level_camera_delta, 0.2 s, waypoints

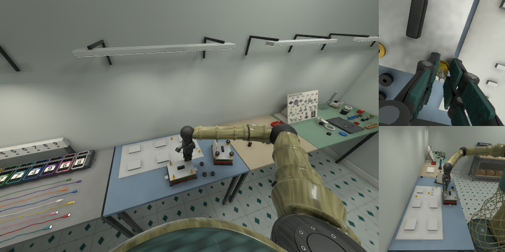R -14 732 543, -1 100 0, -30 0 96, 18. Base. Camera 830, 0 64 77, 100 0 0

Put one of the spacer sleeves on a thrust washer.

R500500500500500500510 B500500500
